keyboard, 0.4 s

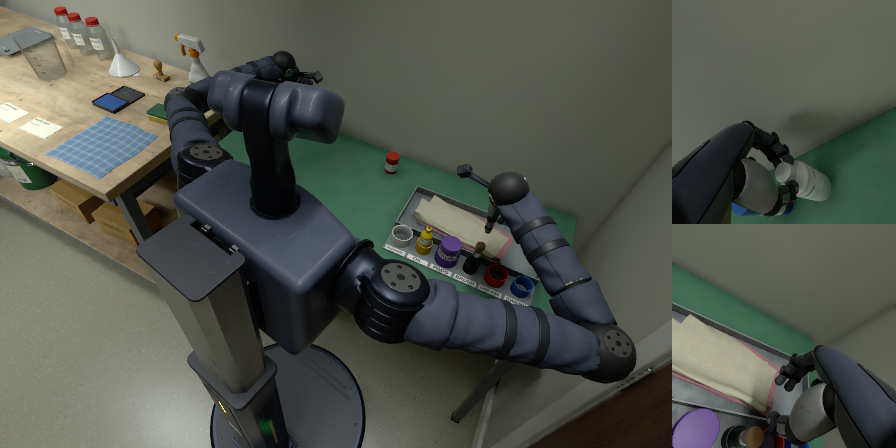R 410 718 639, 0 100 0, 69 0 73, 32, tips 15 23 124, 24 70 125, 7 71 125, -10 40 66, -22 39 60. L -82 762 1190, 0 100 -1, -37 -1 -93, 18, tips 15 -32 124, 23 -64 125, 6 -65 125, -10 -40 62, -21 -39 56. Base. Camera 867, 3 75 66, 100 -3 0

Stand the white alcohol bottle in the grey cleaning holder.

L> d2 r17 s4 x15 ring 0 0 -2 little -1 0 -2
